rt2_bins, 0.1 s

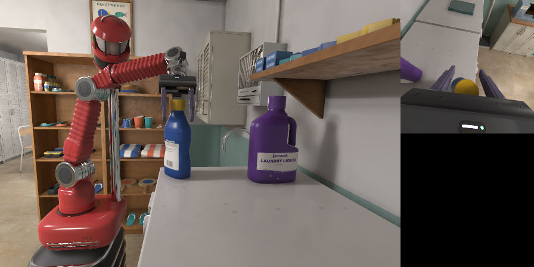R 382 475 1313, 67 2 -75, 4 -100 0, 74. Camera 1076 467 1360, -98 11 -14, 11 99 3

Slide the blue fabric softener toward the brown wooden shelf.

0 123 129 132 130 118 139 107
